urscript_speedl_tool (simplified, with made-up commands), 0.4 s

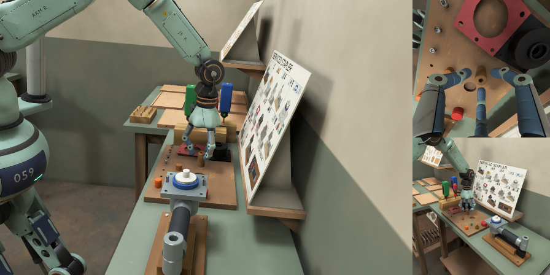R 19 401 892, -1 100 -1, 100 1 -6, 42, tips 0 -29 147, 25 14 147, -25 15 147. Base. Camera 466, 3 37 93, 100 -8 0

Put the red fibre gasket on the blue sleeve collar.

speedl(in_tool([0.001, 0.000, 0.025, 0.00, 0.00, 0.00]), a=5)
rq_move(180)
set_thumb([0.000, 0.000, 0.000])
set_index([0.000, 0.000, 0.000])
set_middle([0.000, 0.000, 0.000])
set_base([0.000, 0.000, 0.000])
